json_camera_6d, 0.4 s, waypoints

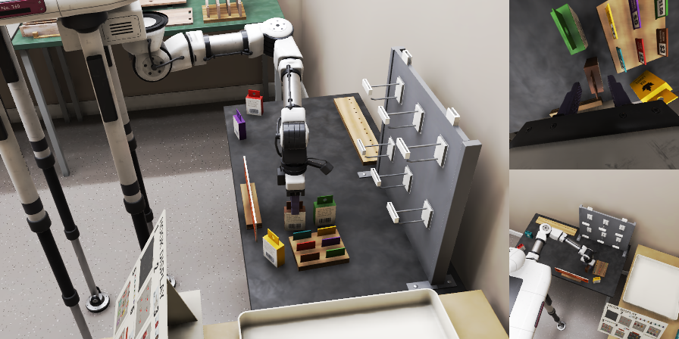R 108 91 1418, 5 78 62, 0 62 -78, 49. Base. Camera 1769, -5 -78 -62
{"arm": {"position": [0.108, 0.091, 1.418], "rotation": [0.999, -0.042, -0.032, 0.001, 0.624, -0.781], "gripper": 0.049}, "base": [0.000, 0.000, 0.000]}

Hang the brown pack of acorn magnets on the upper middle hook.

{"arm": {"position": [0.110, 0.120, 1.440], "rotation": [0.999, -0.042, -0.033, 0.000, 0.623, -0.782], "gripper": 0.049}, "base": [0.000, 0.000, 0.000]}
